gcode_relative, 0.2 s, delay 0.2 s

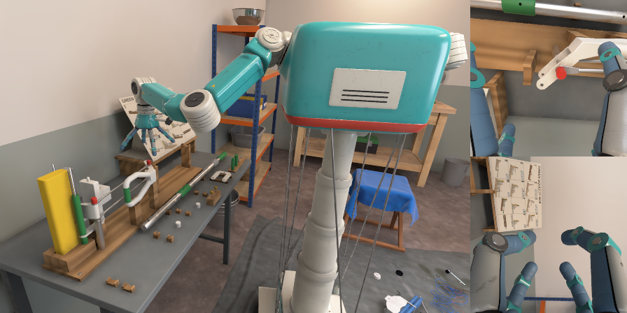R 308 125 433, 3 100 -3, 71 0 70, 42, tips 0 -28 123, 28 0 123, 0 28 123, -28 0 123. L -8 688 232, 0 1 -100, -80 -60 -1, 126, tips 0 72 123, 94 0 111, 0 -72 123, -93 0 111. Base. Camera -920 295 584, 93 7 -37, 9 -99 4

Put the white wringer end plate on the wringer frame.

T1 G91 G1 X0.0 Y0.0 Z0.0 A0.0 B0.0 C0.0 S42.1
T2 G91 G1 X17.8 Y-2.6 Z7.6 A2.5 B-1.3 C8.1 S101.3
T2 M100 (thumb) 0.0 -3.5 -0.6
T2 M100 (middle) 0.0 5.0 -0.5
